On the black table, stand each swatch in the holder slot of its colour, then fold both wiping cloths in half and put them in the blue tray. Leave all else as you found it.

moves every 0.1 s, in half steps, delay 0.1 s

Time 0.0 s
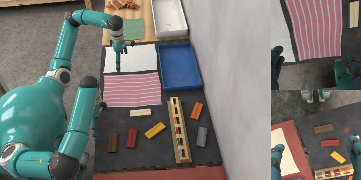C549 R442747422500600500516500599126t500425646i512574647m488574647e428703350 L461752523499600499484499401126t500575645i512426647m488426647e401710564

hold
B501501501
B502505503
B504511506
B506517509
B508521512
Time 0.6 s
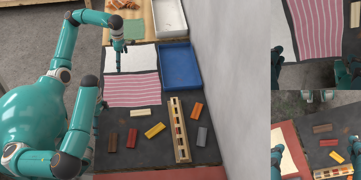C549 R443747424500600501515499599126t500425646i512574647m488574647e430703352 L462751526499600500485499401126t500575645i512426647m488426647e401710566

B510526514
B511530516
B512533518
B513534520
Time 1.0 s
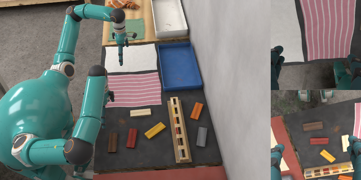C549 R449747438500600500511500599126t500425646i512574647m488574647e440703366 L464752540499600499489499401126t500575645i512426647m488426647e402710578

B513536520
B513537520
B514537521
B514536521
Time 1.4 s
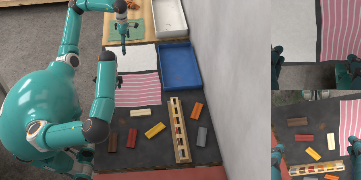C549 R457747459500600500505500600126t500425646i512574647m488574647e452703385 L466752561499600499495499400126t500575645i512426647m488426647e401710595

B513535519
B511532517
B510529516
B509525514
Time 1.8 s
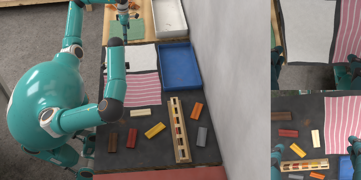C549 R464747479500600500499500600126t500425646i512574647m488574647e462703405 L466752582499600499500499400126t500575645i512426647m488426647e400710612

B508520512
B506515509
B504511506
hold
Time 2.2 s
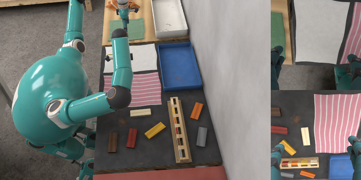C549 R467747492500600500495500600126t500425646i512574647m488574647e469703418 L466752595499600499504499400126t500575645i512426647m488426647e399710622

hold
hold
hold
hold
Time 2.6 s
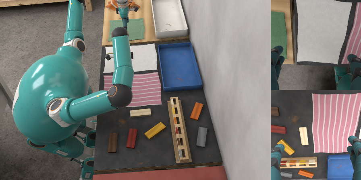C549 R467747493500600500495500600126t500425646i512574647m488574647e469703420 L466752596500600499504499400126t500575645i512426647m488426647e398710623

R523512493500496500500t500501500i500499500m500499500
R549526483500492500500t500510500i500490500m500490500
R575538473500482500500t500512500i500488500m500488500
R589546469500472500500t500510499i500489499m500489499
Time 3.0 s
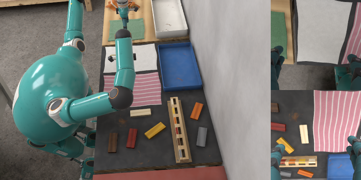C549 R472749492500600500492500600125t500428646i512570647m488570647e470706418 L466752596499600499504499400126t500575645i512426647m488426647e398710623

R598550466500466500500t500508499i500490499m500490499e516544481
R604552464499460498500t500506500i500489500m500489500e514540486
R606552463499456498500t500506500i500488500m500488500
R606552463499454498500t500506500i500488500m500488500
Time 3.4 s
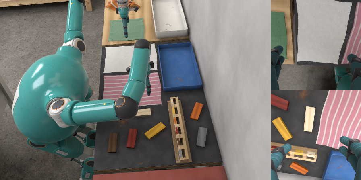C549 R493759485499600500468499595097t500441645i512555646m488555646e474715414 L466752596500600499504499400126t500575645i512426647m488426647e398710624

R605552465499452498500t500507500i500488500m500488500
R605554465499452498500t500508500i500488500m500488500
R605554465499452498500t500509500i500488500m500488500e514532518
R603554466499452498500t500509500i500495500m500495500
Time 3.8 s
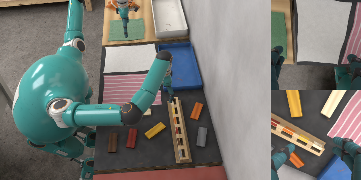C549 R516771478499600500438499578074t500449646i512540647m488540647e478726415 L466752596500600499504499400126t500575645i512426647m488426647e398710624

R603556466499454498500t500509500i500495500m500495500
R599560468500456500500t500509500
R590558471499464498500t500503500i500497500m500497500
R575554477499474498500t500514498i500487498m500487498
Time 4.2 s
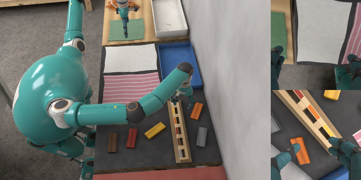C549 R538783470499600500415499553056t500460646i512533647m488533647e481733423 L466752596500600499504499400126t500575645i512426647m488426647e398710623

R554548483499484498500t500505500i500499500m500499500
R533540491t500503500i500499500m500499500
R516522498i500505501m500505501
hold
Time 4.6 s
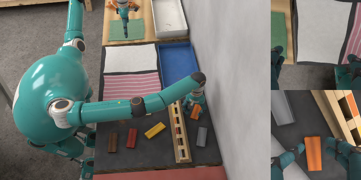C549 R550793466499600500409499542043t500468645i512528646m488528646e483740435 L466752596499600499504499400126t500575645i512426647m488426647e398710623

R503498501i500503500m500503500
hold
hold
R505504507502498499500
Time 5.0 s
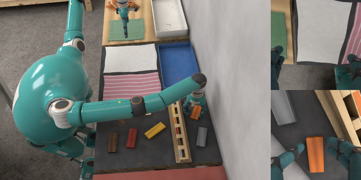C549 R551794466500600500409500542047t500468645i512531647m488531647e483741436 L466752596499600499504499400126t500575645i512426647m488426647e398710623

R508510510
R508516510500498500500
R507516506
R503518503
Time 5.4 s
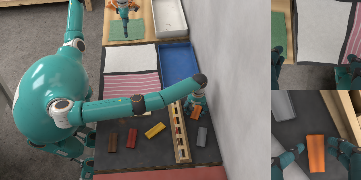C549 R553797468500600500409500541047t500468645i512532646m488532646e483742440 L466752596499600499504499400126t500575645i512426647m488426647e398710623

R502520499
R500516500
R500510500
R500504500
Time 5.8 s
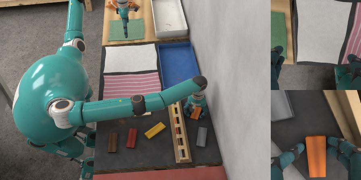C549 R553800468500600500409500541047t500468645i512532646m488532646e483744441 L466752596499600499504499400126t500575645i512426647m488426647e398710623

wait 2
Rt500505500i500495500m500495500
R501502502
Rt500505500i500495500
Rt500505500i500495500m500495500
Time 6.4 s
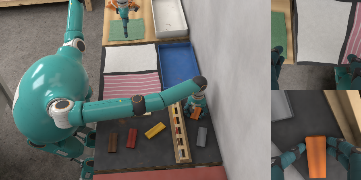C549 R553800468500600500409500541041t500471645i512528646m488529646e483744441 L466752596499600499504499400126t500575645i512426647m488426647e398710623

Rt500499500i500500501
Rt500499500i500501500m500495500
R500500500t500505499i500497499m500498499
Rt500513497i500492498m500495499
R502498499t500518495i500488497m500490497
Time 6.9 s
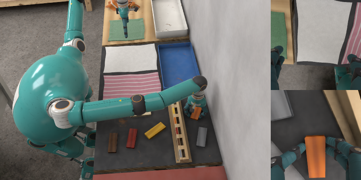C549 R553800468500600500409500541038t500472646i512527647m488526647e483744441 L466752596499600499504499400126t500575645i512426647m488426647e398710623

R500496500i500487497m500488497
R498484501t500516494i500486496m500487496
R497468497500498500500
R489448494500490496500t500516495
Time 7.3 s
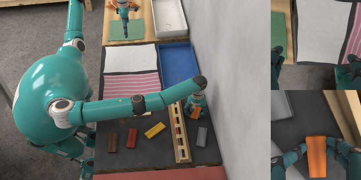C549 R553799468500600500409500541035t500475645i512527646m488526646e483744441 L466752596499600499504499400126t500575645i512426647m488426647e398710623

R481436490501480491500e498458423
R476438488499470486500e486454409
R471448488498462479500
R472454489496456474500
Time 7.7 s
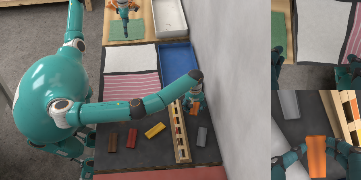C549 R549787466507600500404506528035t500475645i512526646m488526646e482736427 L466752596499600499504499400126t500575645i512426647m488426647e398710624

R470460488491448467500
R465460488487444460500
R464464486483442457500
R466470490479444457500
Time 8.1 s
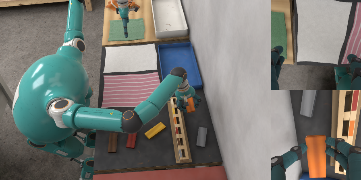C549 R543778463532595500406531491035t500475645i512526646m488526646e476730407 L466752596499600499504499400126t500575645i512426647m488426647e398710624

R468476491472448457500
R470480490469450454500
R472482489465454454500e465488454
R472486489461458455500
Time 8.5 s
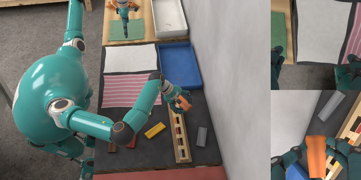C549 R537772461561579502433554449035t500475645i512526646m488526646e468728392 L466752596499600499504499400126t500575645i512426647m488426647e398710624

R472486489456462455500
R475488491454466454500
R477494492451470453500
R479496491451474453500
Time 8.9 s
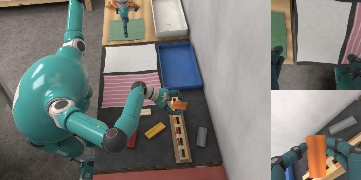C549 R532768458584554503471549418035t500475645i512526646m488526646e463727385 L466752596500600499504499400126t500575645i512426647m488426647e398710623

R479498491449480451500
R479498491449484453500
R483502494455490457500
R487506494464494463500
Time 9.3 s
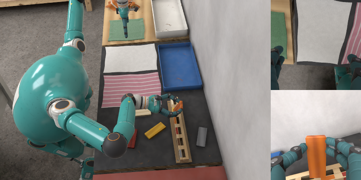C549 R528767456597522503499520402035t500475645i512526646m488526646e462732383 L466752596500600499504499400126t500575645i512426647m488426647e398710623

R488514496476498471500
R490516497486500482500
R496510500494500491500
hold
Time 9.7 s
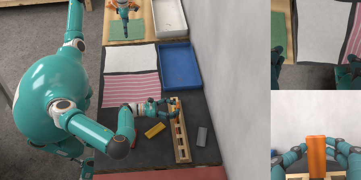C549 R525769455600501503503501400035t500475645i512526646m488526646e465738385 L466752596499600499504499400126t500575645i512426647m488426647e398710623

hold
R507506506500500500500
R511512511499500498500
R509516507
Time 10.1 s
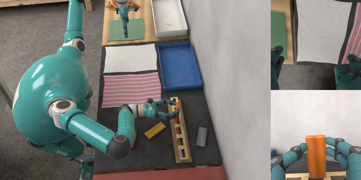C549 R526770456600500504504500400035t500475645i512526646m488526646e466739385 L466752596500600499504499400126t500575645i512426647m488426647e398710623

R503518503
R500516500
R500514500
R500514500
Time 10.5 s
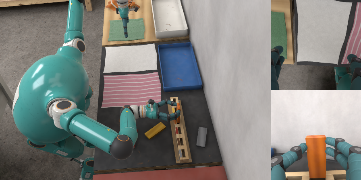C549 R527773457600499504504500400035t500475645i512526646m488526646e467741387 L466752596499600499504499400126t500575645i512426647m488426647e398710623

R500516500
R500522500
R500524500e507506506
R500522500
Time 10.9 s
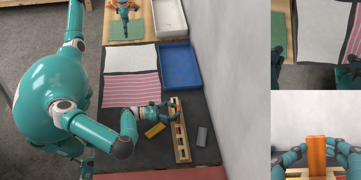C549 R527777457600499503503500400035t500475645i512526646m488526646e468744388 L466752596499600499504499400126t500575645i512426647m488426647e398710623

R500516500
R500512500
R500508500
R500504500
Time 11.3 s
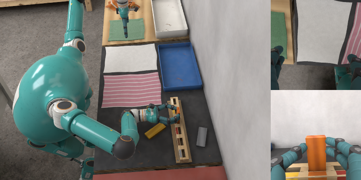C549 R527781457600499504504500400035t500475645i512526646m488526646e469745389 L466752596499600499504499400126t500575645i512426647m488426647e398711623

hold
hold
R491498499t500508498i500493499m500494499
R480492499t500500499i500499500m500499500
R473478496501500504500t500499500i500502500m500501500
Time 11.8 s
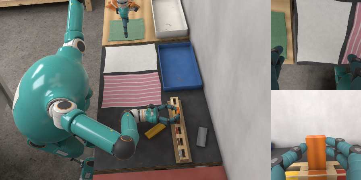C549 R526781457600499504504500400035t500474645i512526646m488526646e469745389 L466752596499600499504499400126t500575645i512426647m488426647e398711623

R472462494506500509500t500498500i500503500m500503500
R482456488517500521500t500495500i500505500m500505500
R499458486530502533500t500495500
R510462481540508542500t500496500
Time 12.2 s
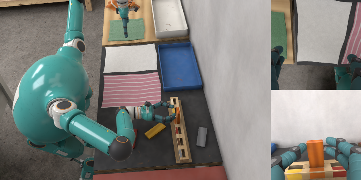C549 R521775455600507504503505400041t500471645i512529647m488529646e465740385 L466752596499600499504499400126t500575645i512426647m488426647e398711623

R518466480547512548500
R524470478550518551500
R525476477550522551500
R529484476548528552500
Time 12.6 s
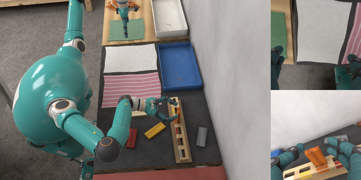C549 R524768451592539503488536408047t500468645i512531646m488531646e456729377 L466752596499600499504499400126t500575645i512426647m488426647e398711623

R533490474544532552500
R534494476541536550500e508478514
R535498475539540549500e516482519
R537504473534544549500
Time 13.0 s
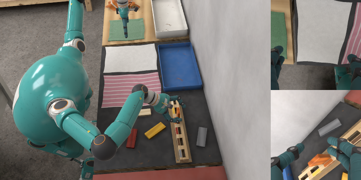C549 R531766446572570502451552430047t500468645i512531646m488531646e454723378 L466752596499600499504499400126t500575645i512426647m488426647e398710623

R538512472530546548500
R540518471527550547500
R541524469523552547500
R541530469518552545500
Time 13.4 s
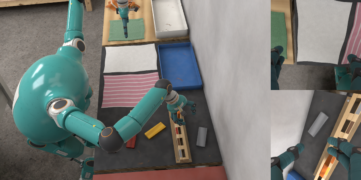C549 R539768440543590501415540465047t500468645i512531646m488531646e462723386 L466752596499600499504499400126t500575645i512426647m488426647e398710624

R541538467512552541500
R539546468508550536500
R538550470503544529500
R534554472501538523500
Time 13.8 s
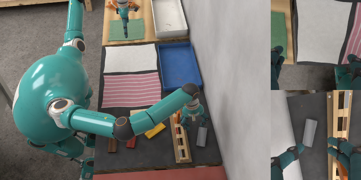C549 R547776434513599501401513503047t500468645i512531646m488531646e473727400 L466752596499600499504499400126t500575645i512426647m488426647e398710624

R528560474499530513500
R521562477498520507500
R515554483498510501500
R509542490
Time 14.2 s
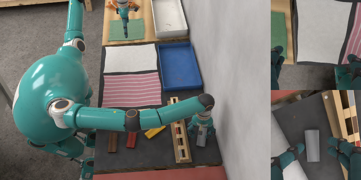C549 R553789429499600500403499525047t500468645i512531646m488531646e480736414 L466752596499600499504499400126t500575645i512426647m488426647e398710624

R503522497
hold
hold
hold
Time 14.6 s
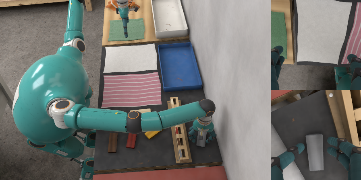C549 R554794427500600499404500526047t500468645i512531646m488531646e480739414 L466752596499600499504499400126t500575645i512426647m488426647e398710624

R504510500503498501500
R506520500
R504526500
R502524499
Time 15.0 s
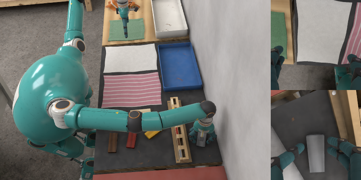C549 R555797427500600501403500526047t500468645i512531646m488531646e481740416 L466752596499600499504499400126t500575645i512426647m488426647e398710624

R500518500
R501510502
hold
R502502499
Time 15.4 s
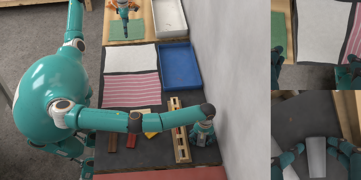C549 R555800428500600501403500526047t500468645i512531646m488531646e481742416 L466752596499600499504499400126t500575645i512426647m488426647e398710624

hold
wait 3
R499500498
Re497492497
hold
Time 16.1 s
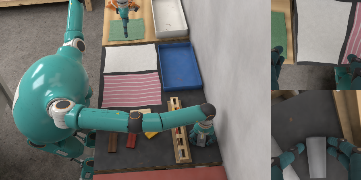C549 R555800427500600501403500526047t500468645i512531646m488531646e481743416 L466752596499600499504499400126t500575645i512426647m488426647e398710624

hold
hold
Rt500504500i500496500m500496500
R501502502i500495500m500495500
Rt500504500i500495500
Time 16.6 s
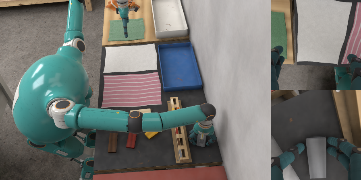C549 R555800427500600501403500526045t500468645i512531647m488530646e481742416 L466752596499600499504499400126t500575645i512426647m488426647e398710624

Rt500504500i500495500m500495500
Rt500504500i500495500m500495500
R500500500t500501500i500499500m500499500
Rt500507498i500496499m500496499
R500498500t500513496i500491497m500491497
